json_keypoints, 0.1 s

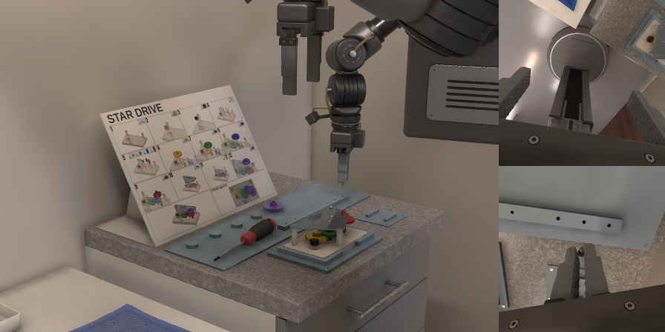R 378 -498 72, 1 -1 -100, 7 -100 1, 8. L 314 38 394, 0 0 -100, 0 -100 0, 110. Camera -27 1119 593, 35 -89 -29, -93 -37 0
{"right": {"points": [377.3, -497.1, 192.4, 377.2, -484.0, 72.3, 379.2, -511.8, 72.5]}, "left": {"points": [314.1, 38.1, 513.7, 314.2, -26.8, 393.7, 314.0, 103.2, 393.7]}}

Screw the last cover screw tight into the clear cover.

{"right": {"points": [366.2, -446.9, 198.7, 360.7, -438.0, 78.7, 370.8, -455.8, 78.7]}, "left": {"points": [314.8, 38.4, 513.7, 314.9, -26.6, 393.7, 314.7, 103.4, 393.6]}}
